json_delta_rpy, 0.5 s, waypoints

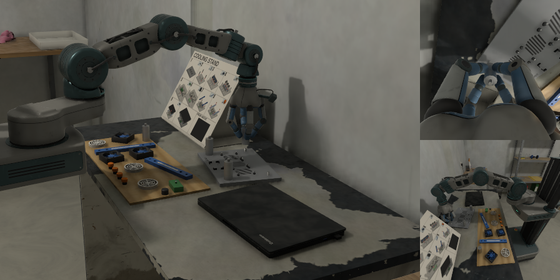R 744 22 78, 0 0 -100, -90 43 0, 20, tips 0 -18 157, 19 0 158, 0 20 157, -20 0 157. Base. Camera -310 -1392 641, 51 80 -32, 84 -54 1

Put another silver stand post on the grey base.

{"arm": {"position": {"x": -0.1, "y": -0.8, "z": -13.3}, "rotation": {"roll": 0.2, "pitch": -0.1, "yaw": -0.1}, "grip": 0.03, "thumb": {"thumb_x": 0.0, "thumb_y": 11.0, "thumb_z": -5.6}, "index": {"index_x": -18.5, "index_y": 0.0, "index_z": -9.9}, "middle": {"middle_x": 0.0, "middle_y": -17.1, "middle_z": -9.2}, "ring": {"ring_x": 17.3, "ring_y": 0.0, "ring_z": -9.2}}}
